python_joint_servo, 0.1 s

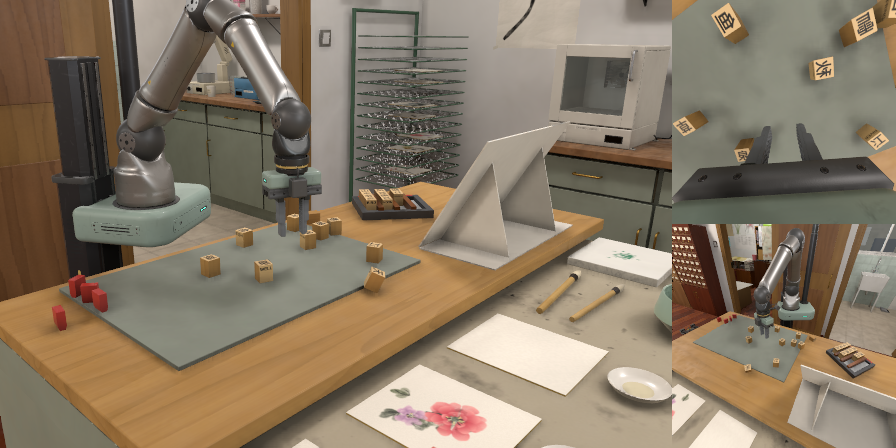R joints 8 31 -23 104 16 49 15, 497 -222 85, 0 0 -100, 80 60 0, 35. Torso joints 512. Base. Camera 835 -1341 468, -21 93 -30, 98 22 1
arm.servo_j([0.144, 0.542, -0.400, 1.807, 0.272, 0.849, 0.253])
arm.gripper.move(0.035)
torso.move(0.512)
base.move(0.000, 0.000, 0.000)

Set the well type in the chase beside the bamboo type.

arm.servo_j([0.243, 0.570, -0.419, 1.764, 0.292, 0.871, 0.108])
